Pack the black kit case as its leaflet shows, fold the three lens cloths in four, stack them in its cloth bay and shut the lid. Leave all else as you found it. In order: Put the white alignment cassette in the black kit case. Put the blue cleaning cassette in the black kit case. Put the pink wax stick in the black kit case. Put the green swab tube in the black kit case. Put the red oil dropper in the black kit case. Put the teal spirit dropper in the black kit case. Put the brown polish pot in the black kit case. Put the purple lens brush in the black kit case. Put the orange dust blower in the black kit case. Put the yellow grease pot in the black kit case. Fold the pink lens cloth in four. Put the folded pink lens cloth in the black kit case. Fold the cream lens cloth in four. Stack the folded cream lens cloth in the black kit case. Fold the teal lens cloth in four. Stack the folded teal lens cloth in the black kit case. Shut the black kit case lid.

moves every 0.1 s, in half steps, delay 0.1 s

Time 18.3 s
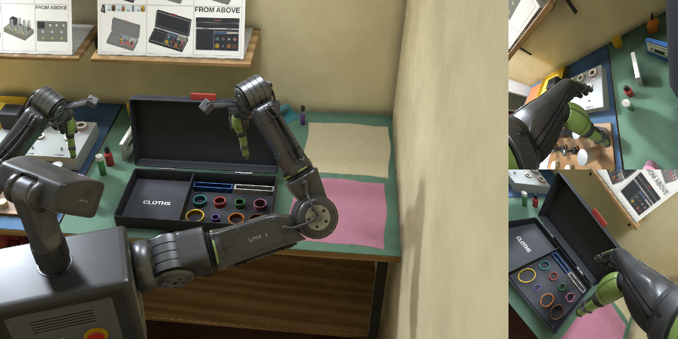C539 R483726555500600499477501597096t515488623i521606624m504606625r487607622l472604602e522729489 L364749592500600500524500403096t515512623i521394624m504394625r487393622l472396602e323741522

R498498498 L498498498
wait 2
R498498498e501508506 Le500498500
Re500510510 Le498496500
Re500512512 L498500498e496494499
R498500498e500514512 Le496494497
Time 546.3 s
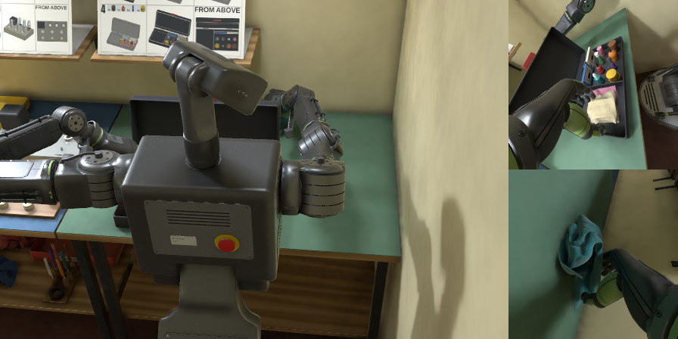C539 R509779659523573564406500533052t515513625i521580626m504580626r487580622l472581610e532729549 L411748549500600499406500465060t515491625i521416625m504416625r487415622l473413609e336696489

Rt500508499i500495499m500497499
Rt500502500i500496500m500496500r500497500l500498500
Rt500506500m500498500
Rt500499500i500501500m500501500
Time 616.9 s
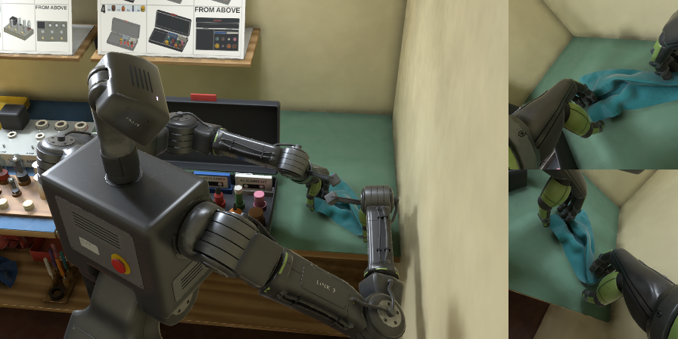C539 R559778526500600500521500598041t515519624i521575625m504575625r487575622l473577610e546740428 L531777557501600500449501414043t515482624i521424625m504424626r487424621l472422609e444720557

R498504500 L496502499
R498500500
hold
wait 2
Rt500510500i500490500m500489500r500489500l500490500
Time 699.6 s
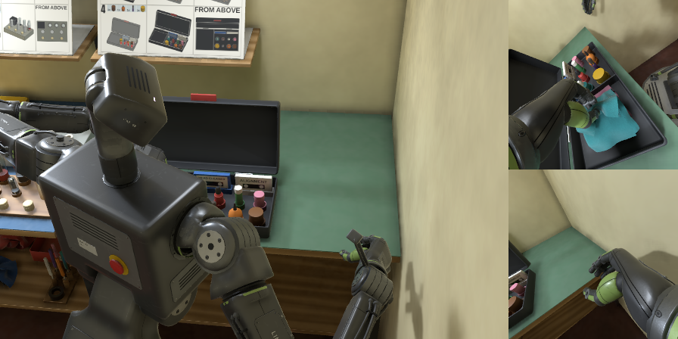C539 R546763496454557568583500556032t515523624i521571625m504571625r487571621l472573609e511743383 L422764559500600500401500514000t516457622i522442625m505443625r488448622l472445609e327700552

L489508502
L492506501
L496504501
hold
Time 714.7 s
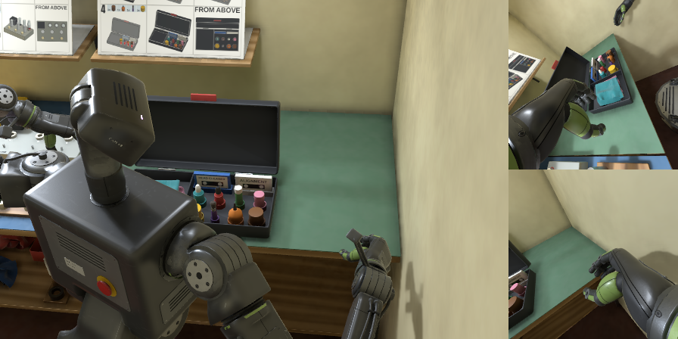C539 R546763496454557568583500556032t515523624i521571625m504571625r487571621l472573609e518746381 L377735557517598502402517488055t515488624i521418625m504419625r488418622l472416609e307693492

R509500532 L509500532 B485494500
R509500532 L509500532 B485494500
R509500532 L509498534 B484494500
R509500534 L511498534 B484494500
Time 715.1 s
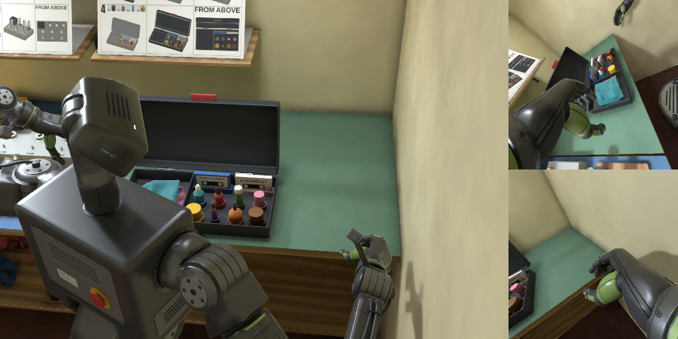C539 R546763496454557568582500557032t515523624i521571625m504571625r487571621l472573609e521748380 L377735556517599502402517488055t515488624i521418625m504419625r488418622l472416609e306693493

R509498532 L509500532 B484494500
R509498534 L509500534 B484494500
R511500534 L510498536500500500500 B484494500
R509500532 L511498534 B484494500
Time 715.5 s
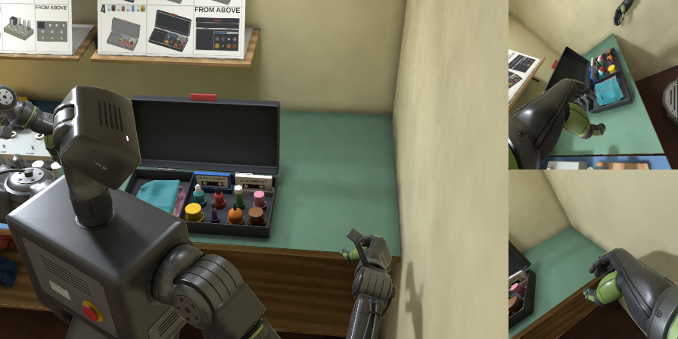C539 R546763496454557568583500557032t515523624i521571625m504571625r487571621l472573609e522750380 L377735556517599502402517488055t515488624i521418625m504419625r488418622l472416609e305693493

R511500532 L509500532 B484495500
R509498532 L507500530 B484495500
R507498530 L507498530 B485494500
R507500530 L509498530 B485494500
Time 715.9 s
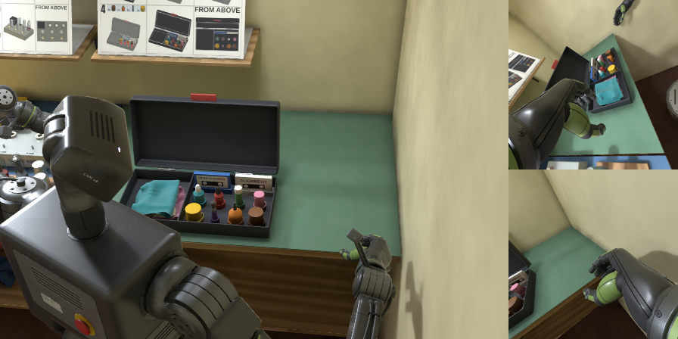C539 R545763496454557568582500557032t515523624i521571625m504571625r487571621l472573609e522752380 L377735556517599502402517488055t515488624i521418625m504419625r488418622l472416609e305694493

R510500528 L509498530 B486495500
R510498528 L510498528 B486495500
R508498528 L508498526 B487495501
R508500524 L506498523 B488495501
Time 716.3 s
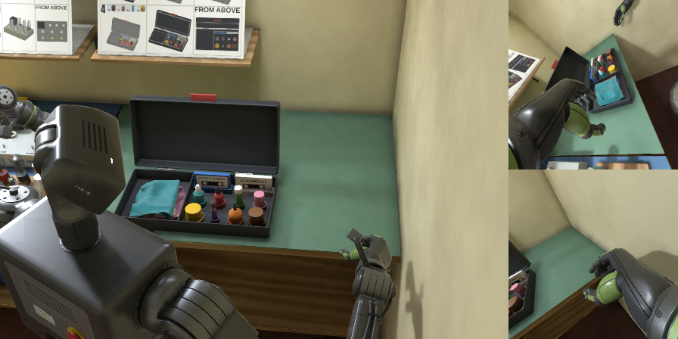C539 R546763496454557568582500557032t515523624i521571625m504571625r487571621l472573609e523754380 L377735557517599502402517488055t515488624i521418625m504419625r488418622l472416609e306695493

R507500521 L506498523 B489496500
R507498521 L507500521 B489496499
R505498519 L507500519 B490497500
R505498517 L503498517 B491497500
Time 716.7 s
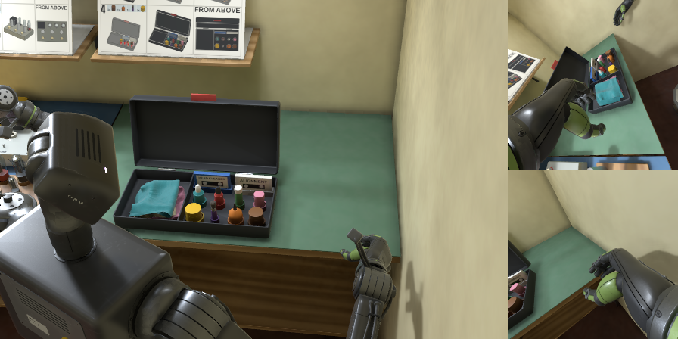C539 R546763496454557567582500557032t515523624i521571625m504571625r487571621l472573609e522755381 L377736556517599502402517488055t515488624i521418625m504419625r488418622l472416609e306695492

R504498515 L504498515 B492497500
R504498513 L504498513 B493497500
R505500509 L505498509 B494498500
R503500507 L505498507 B496498500
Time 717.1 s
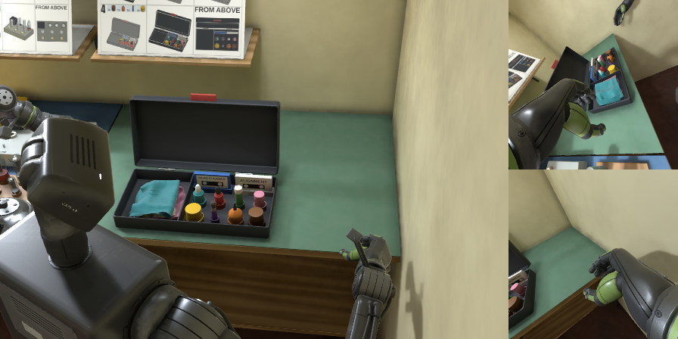C539 R546763496454558567582500557032t515523624i521571625m504571625r487571621l472573609e522755381 L377735556517599502402517487055t515488624i521418625m504419625r488418622l472416609e307696492

R501498506 L501498506 B497499500
L501498504 B498499500
R502500500
hold
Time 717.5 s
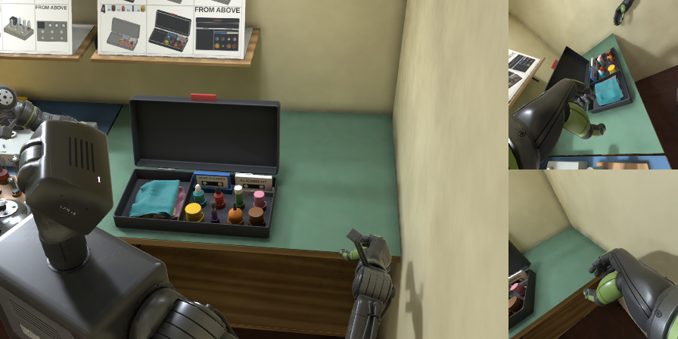C539 R545763496454558567582500557032t515523624i521571625m504571625r487571621l472573609e522755381 L377736556517599502402517487055t515488624i521418625m504419625r488418622l472416609e307696492

hold
hold
Lt500499500i500501500
L506492501500496500500
L512484504498492500500r500501500l500501500
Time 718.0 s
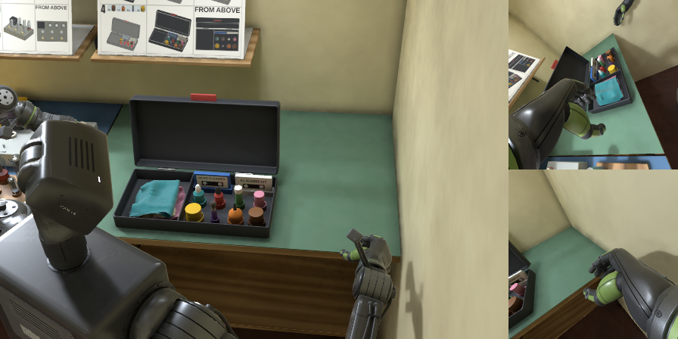C539 R546763496454558568582500557032t515523624i521571625m504571625r487571621l472573609e522755381 L377735556517599502402517487055t515488624i521418625m504419625r488418622l472416609e307696492

L523472510496486499500t500495500i500503500m500502500
L530460517496480501500t500499500i500501500m500501500r500502500l500502500
L539450522496474501500t500494500i500503500m500502500
L545446523494470501500t500501500i500500501m500501500r500503500l500502500
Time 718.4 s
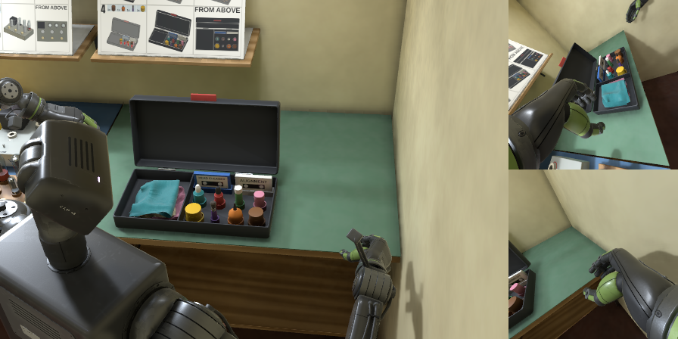C539 R546763496454558568582500557032t515523624i521571625m504571625r487571621l472573609e522755381 L382729560516599501405516475050t515486624i521420625m504420625r488419622l472418609e309696494

L547444526492470499500t500495500i500503500m500502500r500502500
L549446526492470499500t500499500m500503500r500502500l500502500
L552452529494468501500t500495500m500501500
L558456529494468501500t500501500r500502500l500502500
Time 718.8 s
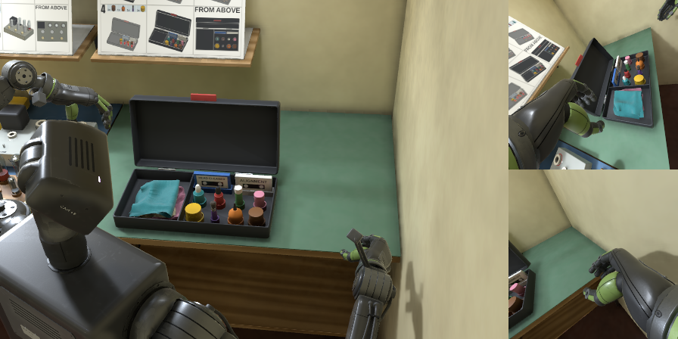C539 R546763496454558568582500557032t515523624i521571625m504571625r487571621l472573609e522755381 L392718566516599499413514453045t515482625i521423625m504422625r488422622l472420609e314697502

L566464531492470501500t500496500i500503500m500501500
L572470534492470501500t500500499i500500501m500501500r500502500l500502500
L573474536494468501500t500495499i500502500m500502500
L573474536494468501500t500501500m500503500r500502500l500502500
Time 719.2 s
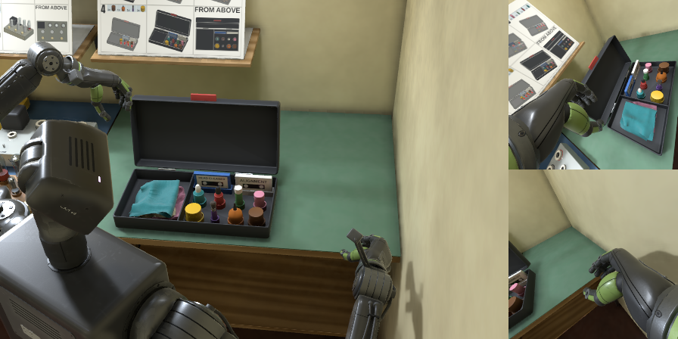C539 R546763496454558567583500556032t515523624i521571625m504571625r487571621l472573609e522755381 L407711573516599497426510434041t515480624i521424626m504423625r488424622l472422609e326698514

L574474534492470501500t500497500i500503499m500501500e574482546
L574476534492470501500t500501501i500502500m500502500r500502500l500502500e575476540
L572478534494470501500t500497500i500502500m500501500
L567482535494472501500t500501500i500499500m500501500
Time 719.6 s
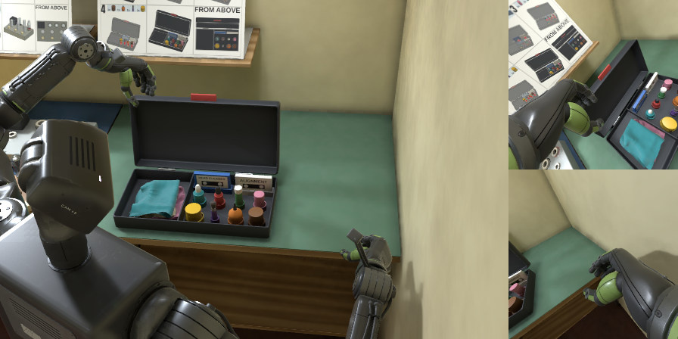C539 R546763496454558568583500557032t515523624i521571625m504571625r487571621l472573609e521755381 L423706581516599495443505418038t515479624i521427625m504425625r488426622l472424609e342694525

L563488534494476499500i500501500m500502500r500501500
L557496533494478499500t499500500i500500501m499500500r500501500l500501500
L555500535494478499500t500495500i500503500m500501500
L553500535494480499500t500501500i500501500r500501500l500501500
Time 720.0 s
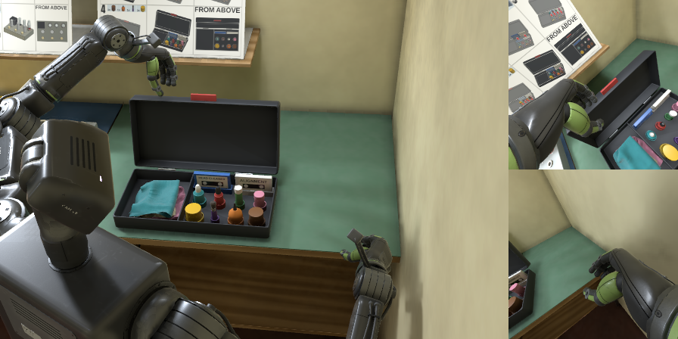C539 R546763496454557568583500557032t515523624i521571625m504571625r487571621l472573609e521755381 L436704589518598492459500409037t515479624i521427626m504427625r488427622l472425609e359690530

L553502535494480499500t500501500m500502500
L551504534494480499500t500502500r500501500l500501500
L548506532494482499500m500501500
L542508529494484499500
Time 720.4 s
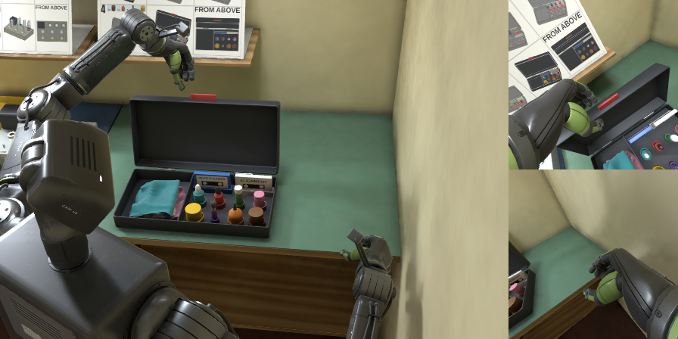C539 R546763496454557568583500556032t515523624i521571625m504571625r487571621l472573609e521755380 L448705597519598489473495404035t515478624i521428625m504428625r488428622l472425609e376687532

L531512523496486499500
L523516520496486497500
L516516517498488498500
L510516512498492500500
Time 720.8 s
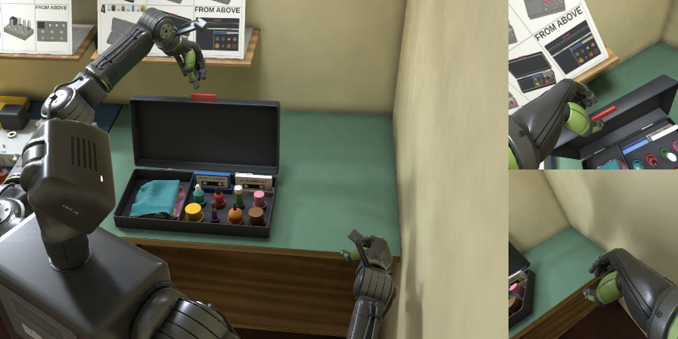C539 R546763496454557568582500557032t515523624i521571625m504571625r487571621l472573609e521755380 L455709602522597487483491402035t515478624i521428625m504428625r488428622l472426609e390685531

L505512507498494500500
L501506504
hold
L498498498
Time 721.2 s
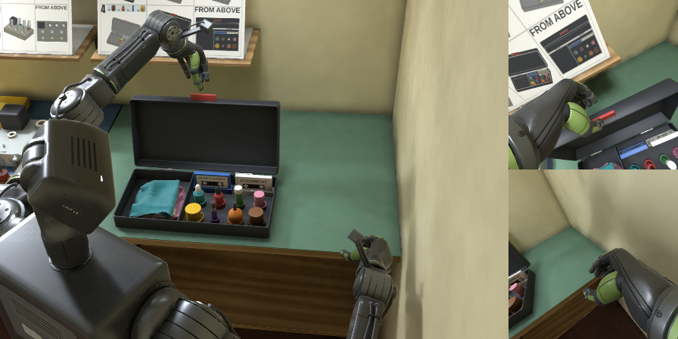C539 R546763496454557568582500557032t515523624i521571625m504571625r487571621l472573609e521755380 L456711604522597487486490401035t515478624i521428625m504428625r488428622l472426609e395685529

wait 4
L497498495
L495496493
hold
hold
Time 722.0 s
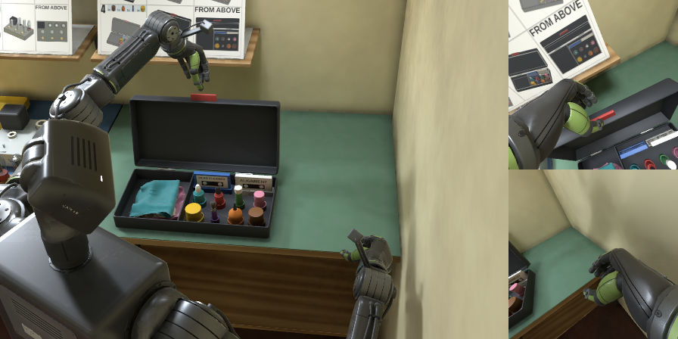C539 R546763496454557568582500557032t515523624i521571625m504571625r487571621l472573609e521755380 L456711604522597487486490401035t515478624i521428625m504428625r488428622l472426609e394685530

hold
Li500501500r500501500l500501500
L498500498t501495500i500503500m500501500
L499504496t500498500i500502500m500502500r500502500l500502500
L499506496t500495499i500503499
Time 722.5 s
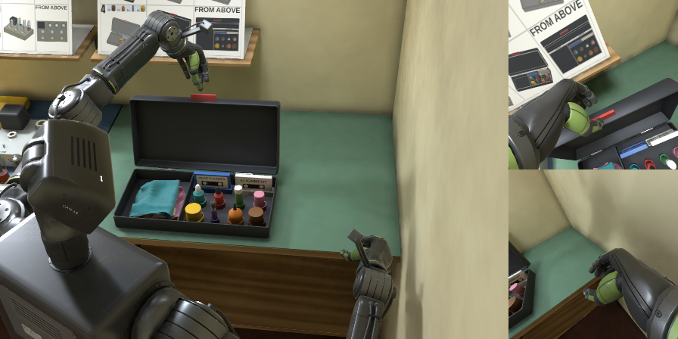C539 R546763496454557568582500557032t515523624i521571625m504571625r487571621l472573609e521755380 L456711604522597487486490401032t515476624i521430625m504429625r488429622l472427609e394686530

L499508496498498500500t500501500i500501500
L501508496t500501500r500502500l500502500
L503510496498500500500t500496500i500502500m500501500
L501510496t500501500i500499500m500501500
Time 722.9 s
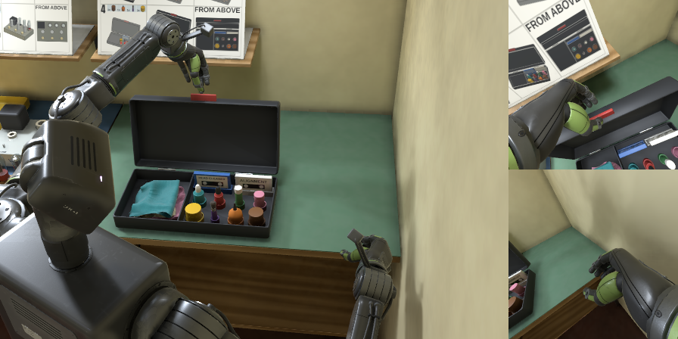C539 R546763496454557568582500557032t515523624i521571625m504571625r487571621l472573609e521755380 L457713603522597486487489401030t515475624i521431625m504430625r488431622l472429609e394687530

L501510496498500500500t500494499i500503499m500502499
L499508496t500501500i500500501m500501500r500502500l501502500
L501508494498500500500t501493499i500504500m500502500
L499508496t501487497i500507499m500503500
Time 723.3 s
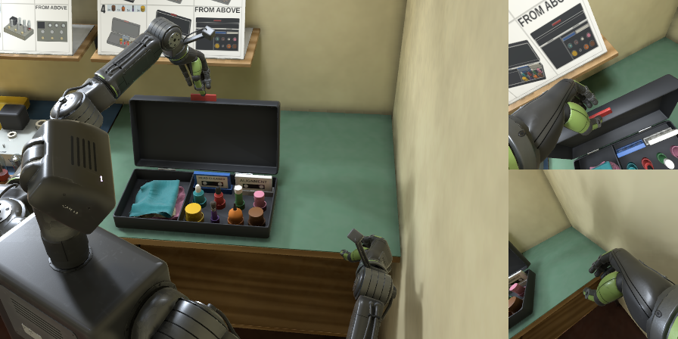C539 R546763496454557568582500557032t515523624i521571625m504571625r487571621l472573609e521755380 L457716603522596485487488402025t515472624i521433625m504432625r488432622l472430609e394688530

L501510496t500501500i500502499m500500501l500501500
L499510496t500499500i500502500m500501500
L499510496t499508502i500497501
L497508495
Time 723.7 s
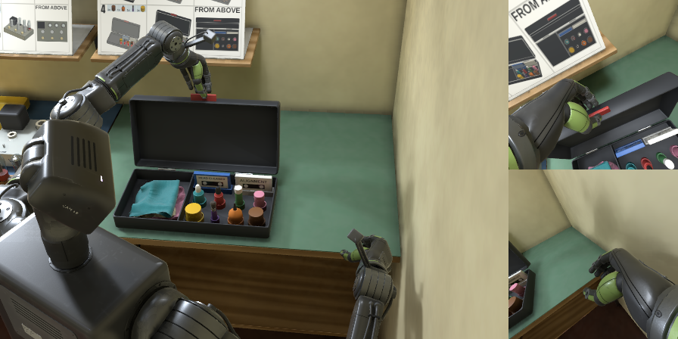C539 R546763496454557568582500557032t515523624i521571625m504571625r487571621l472573609e521755380 L458718602522596485487487402018t515468623i521437625m504433625r488433622l473431609e394689530

L497508493
L497508493i500499500
L497506495t500500501r500501500l500501500
L498504498
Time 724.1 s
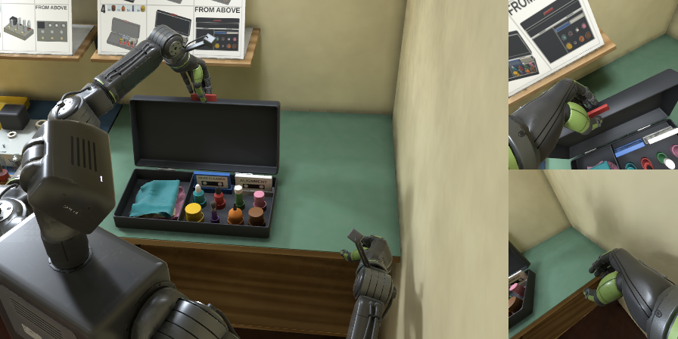C539 R546763496454557568582500557032t515523624i521571625m504571625r487571621l472573609e521755380 L458720602522596485487488402023t515472624i521435625m504434625r488433622l473431609e392691531

L498506498498500500500
L498498498500500500500r499501500
L498498498500500500500t500500499
hold
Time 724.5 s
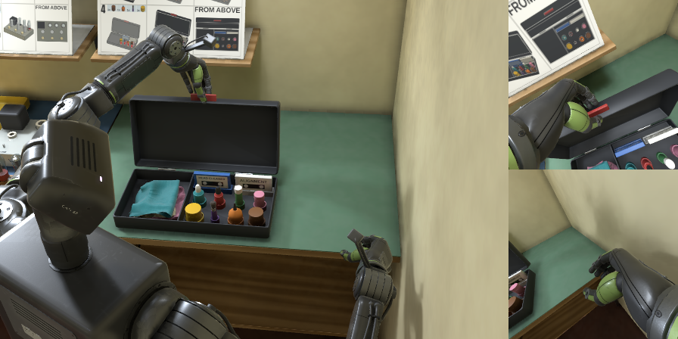C539 R546763496454557568582500557032t515523624i521571625m504571625r487571621l472573609e521755380 L458720602522596485487488402022t515472625i521435625m504434625r487434622l473432609e392691531

hold
Lr500499500
hold
Lt500498500i500502500m500503500r501501500l500502500
L496496497m500501500r500502500
L497494495t501494499i500504499m500501500r500505500l500505500
Lm500501500r500506500l500505500
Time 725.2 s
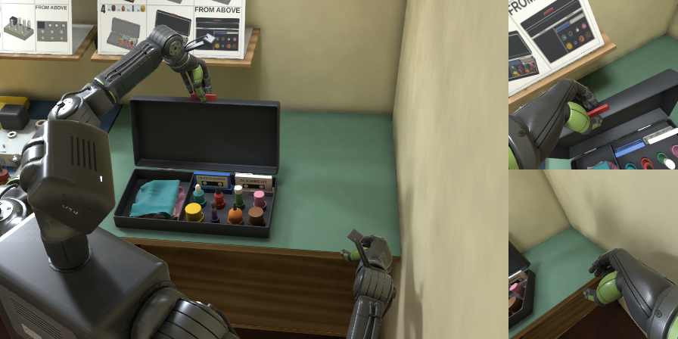C539 R546763496454557568582500557032t515523624i521571625m504571625r487571621l472573609e521755380 L458720602522596485487487402020t515471624i521436625m504436625r488435621l472434609e392691531

Lt500495499i500503499
Lt500496499l500502500
Lt500496499i500502500m500502499r500501500l500501500
Lt500501501i500501501m500504500r500504500l500505500
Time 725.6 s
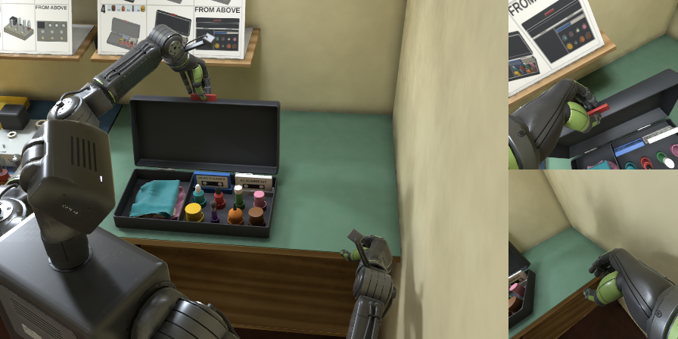C539 R546763496454557568582500557032t515523624i521571625m504571625r487571621l472573609e521755380 L457720601523596485487488402012t515465623i521439624m504437625r488441621l472439609e391691531

Lt499501502i500501501r500504500l500505500
Lt499506502i500503501m500504501r500505500l500506500
Li500504500m500504500r500505500l500505500
Lt500504500i500505500m500505500r500499500
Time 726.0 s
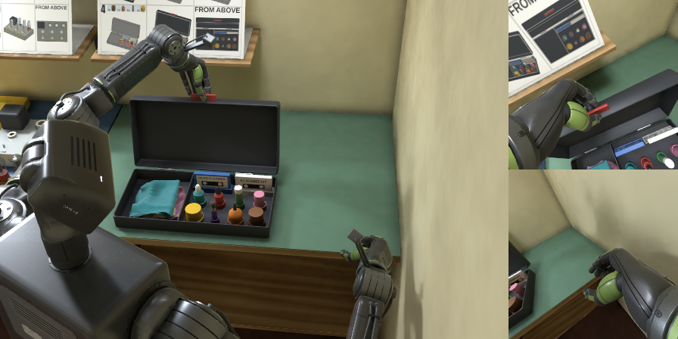C539 R546763496454557568582500557032t515523624i521571625m504571625r487571621l472573609e521755380 L457720601523596485487488402010t515466624i521441625m504440625r488444622l472444609e392691531

Li500506500m500505500r500499500
Li500505500m500505500r500498500
Lt500499500i500503500m500503500l500501500
Lt500494499i500502498m500500499r500501500l500502500
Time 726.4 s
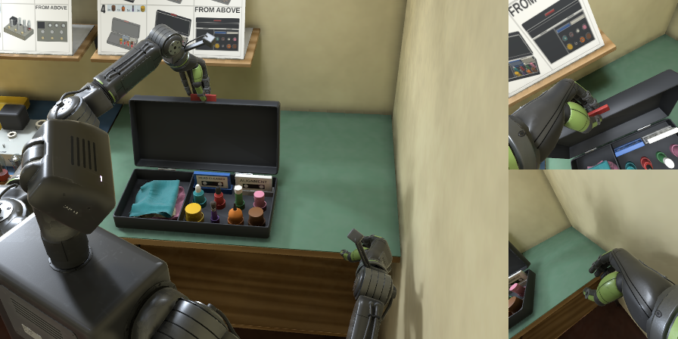C539 R546763496454557568582500557032t515523624i521571625m504571625r487571621l472573609e521755380 L458720601523596485487488402008t515470624i521446626m504446626r487445622l472447609e392691531

Lt501489498i500504498m500500499
Lt501489497
Li499506498m500502499r500502499l500501500
L498498498m500503499
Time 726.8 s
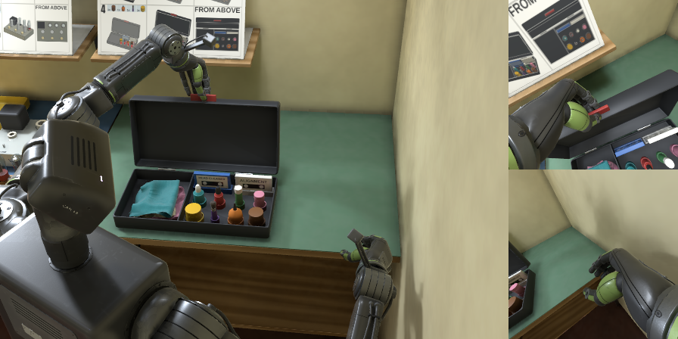C539 R546763496454557568582500557032t515523624i521571625m504571625r487571621l472573609e521755380 L457720601522596485487488402003t515465624i521447625m504446625r487446621l472449609e392691531

Li499507497
Lt500494499i500506498
Lt500495499i500505498m500502499r500499500l501501500
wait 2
L497496493
L498496488502500498500
L497494481506500499500
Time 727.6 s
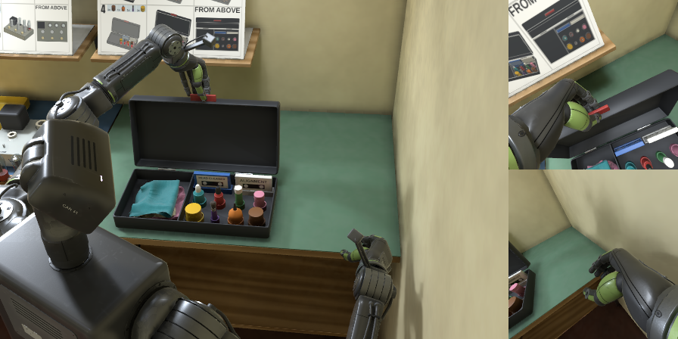C539 R546763496454557568582500557032t515523624i521571625m504571625r487571621l472573609e521755380 L457720601523596485487488402003t515466624i521447625m504447625r487445621l472450610e391691531

L494492475511500498500
L495490469514500498500
L493490465514500498500
L494492463514500498500
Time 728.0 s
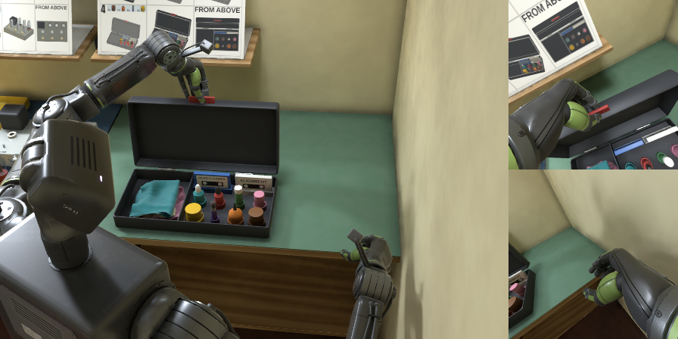C539 R546763496454557568582500557032t515523624i521571625m504571625r487571621l472573609e521755380 L457718596524597494487497401003t515466624i521447625m504447625r487445621l472450610e383694532

L494492463514500498500
L494494463514500498500
L494494463517500497500
L494496463517500497500
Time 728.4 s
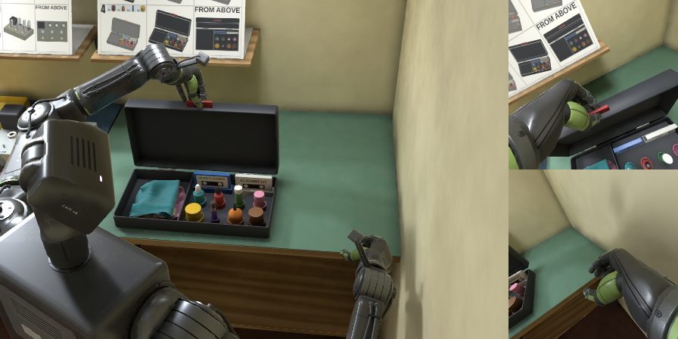C539 R546763496454557568582500557032t515523624i521571625m504571625r487571621l472573609e521755380 L456717589525597505487508401003t515466624i521447625m504447625r487445621l472450610e374696533

L494498463514500498500
L494498463514502498500
L494500463514502498500e474504498
L494500463514500498500e478500497
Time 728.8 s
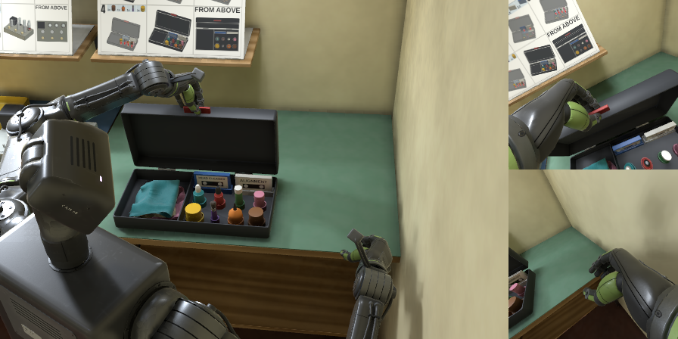C539 R546763496454557568582500557032t515523624i521571625m504571625r487571621l472573609e522755380 L455717582527595516487521403003t515466624i521447625m504447625r487445621l472450610e367698532

L493502465514500498500
L495502467514500498500i500504499l499500500
L495502471512500498500
L497500479508500499500l501500500
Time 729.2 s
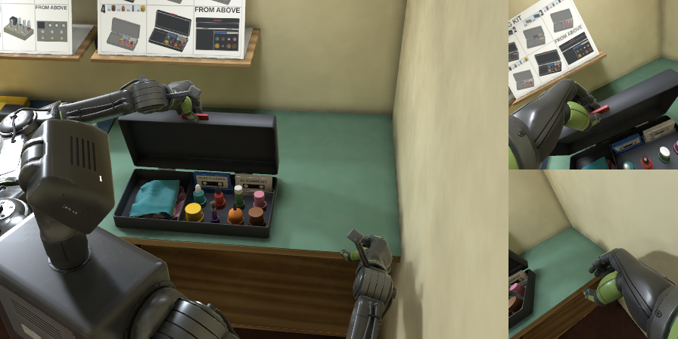C539 R546763496454557568582500557032t515523624i521571625m504571625r487571621l472573609e521755380 L454717575528592527487531406003t515466624i521447625m504447625r487445621l472450610e362699531

L498500488504500499500
hold
L499498496
hold
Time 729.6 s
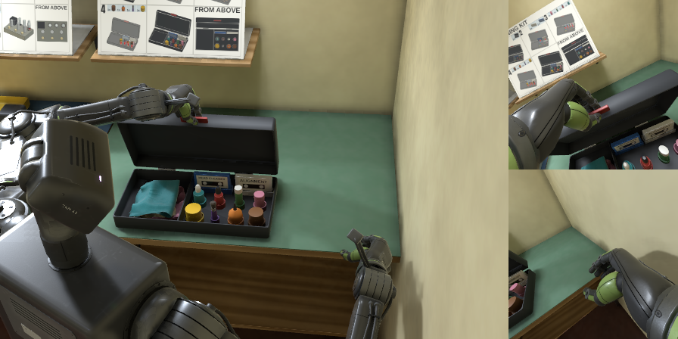C539 R546763496454557568582500557032t515523624i521571625m504571625r487571621l472573609e521755381 L454718573529591530488534407003t515466624i521447625m504447625r487445621l472450610e361700531

hold
hold
hold
Lt501494498l499500500
L500496500
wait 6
Lt502493498i499504498l501500499
Lt502491498i499505498
L499498496502500500500l501500500
L499498492504500501500
